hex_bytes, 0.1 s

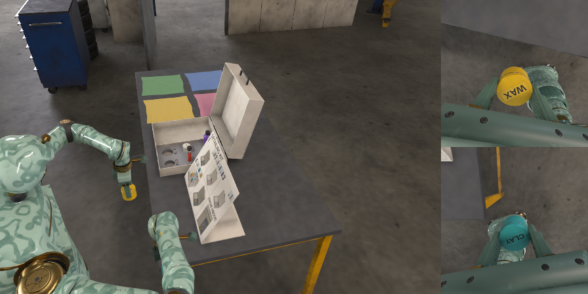R -158 989 622, -1 100 0, 47 0 -88, 48. L -368 985 973, 1 100 1, 24 0 -97, 57. Base. Camera 1160, 1 61 79, 100 -1 0

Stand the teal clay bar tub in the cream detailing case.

8008008008008008009CC80080080080080080088D8398A17EE
